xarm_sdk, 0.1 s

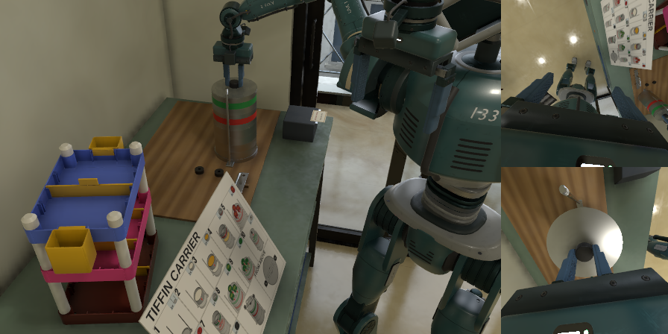R 55 -696 268, -2 -2 -100, -59 81 0, 30. L 352 16 587, 0 0 -100, 0 -100 0, 110. Base. Camera 889 318 916, -53 -60 -60, -74 67 -1
right.set_servo_cartesian([55.2, -696.0, 268.2, -179.8, -1.5, -144.0])
right.set_gripper_position(235)
left.set_servo_cartesian([352.1, 16.2, 586.5, 180.0, 0.0, 0.0])
left.set_gripper_position(850)
base.move(0.0, 0.0, 0.0)

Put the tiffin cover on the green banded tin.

right.set_servo_cartesian([55.1, -696.1, 268.2, -179.8, -1.5, -144.0])
right.set_gripper_position(327)
left.set_servo_cartesian([352.2, 16.2, 586.3, 180.0, 0.0, 0.0])
base.move(-0.1, -0.1, 0.0)
